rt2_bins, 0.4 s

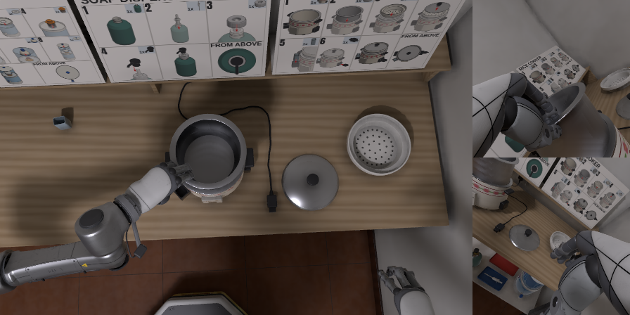R 327 -503 1074, 0 0 -100, 100 0 0, 104, tips 9 -10 133, 25 112 135, 7 113 135, -11 113 131. L 631 -66 1051, 37 -40 -84, -53 65 -54, 0, tips 17 -43 133, 25 -59 135, 10 -57 135, -11 -46 60. Base. Camera 467 -174 2018, 21 -2 -98, -6 -100 0

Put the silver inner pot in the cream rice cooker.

0 128 128 128 128 128 128 0 128 128 128 128 128 128 128 128 128 128 128 128 127 128 85 125 125 129 254 128 128 128 128 128 128 128 128 128 128 128 128 128 128 128
